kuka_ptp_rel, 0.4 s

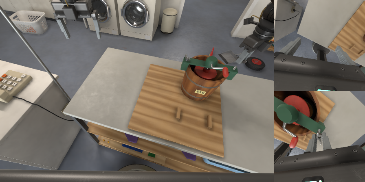R joints 116 40 -133 71 -72 27 -90, 595 -464 279, 0 0 -100, 46 -89 0, 18. L joints 128 15 -128 79 -72 40 148, 594 212 396, 0 0 -100, 0 -100 0, 110. Torso joints 782. Camera 123 1 688, 58 1 -81, 1 -100 0

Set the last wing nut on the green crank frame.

R: PTP_REL {A1 -1.93, A2 0.45, A3 0.43, A4 0.42, A5 1.56, A6 -1.37, A7 0.78}
R: GRIP(0.0)
L: PTP_REL {A1 0.01, A2 0.07, A3 0.00, A4 0.05, A5 0.01, A6 -0.02, A7 -0.01}
